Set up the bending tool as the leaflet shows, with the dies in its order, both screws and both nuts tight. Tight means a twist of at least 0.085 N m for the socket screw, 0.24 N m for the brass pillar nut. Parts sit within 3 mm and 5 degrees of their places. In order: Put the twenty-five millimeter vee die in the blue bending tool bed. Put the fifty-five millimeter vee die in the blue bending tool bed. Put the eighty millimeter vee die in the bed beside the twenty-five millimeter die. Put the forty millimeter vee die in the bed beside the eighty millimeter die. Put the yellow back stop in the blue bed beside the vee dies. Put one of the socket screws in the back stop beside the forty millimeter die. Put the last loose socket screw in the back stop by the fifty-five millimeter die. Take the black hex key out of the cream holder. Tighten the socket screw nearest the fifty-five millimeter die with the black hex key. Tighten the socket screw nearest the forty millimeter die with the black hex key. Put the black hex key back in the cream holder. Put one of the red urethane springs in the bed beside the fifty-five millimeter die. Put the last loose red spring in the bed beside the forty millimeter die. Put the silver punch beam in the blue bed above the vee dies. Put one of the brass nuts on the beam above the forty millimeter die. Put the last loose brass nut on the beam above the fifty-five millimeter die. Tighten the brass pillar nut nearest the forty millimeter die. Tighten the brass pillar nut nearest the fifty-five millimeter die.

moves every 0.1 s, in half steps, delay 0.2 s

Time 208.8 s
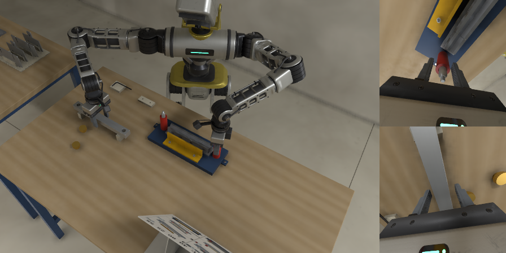C550 R410768478500600500446500416058e385710546 L533758438500600500522500598044e594685471

hold
R500498500500500500460
R500500500500500500460
R500500500500500500460
R500500500500500500490
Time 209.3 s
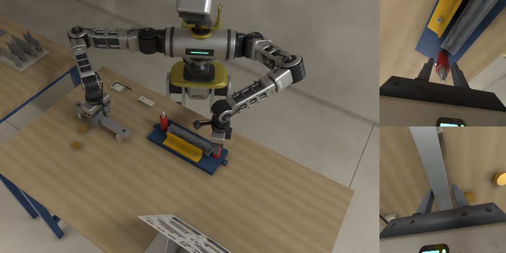C550 R410768478500600500446500416033e385710546 L533758438500600500522500598044e594685471

R500500500500500500490
R500500500500500500490
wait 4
R500490500 L500490500
R500478500 L500478500
R502456498 L500464500
R507440496 L502450502
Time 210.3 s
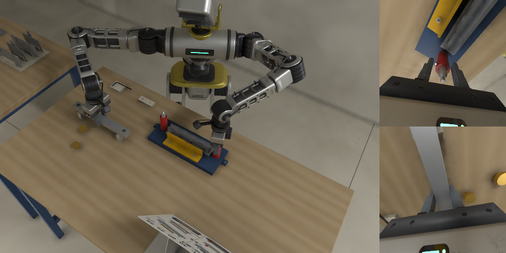C550 R410768478500600501446501416032e385710546 L533758438500600500522500598044e594684471

R521430494 L502438502
R537430490 L504434501e503470516
R558440486 L516438507500502500500e514470520
R574450483 L532446518500504500500e529476525
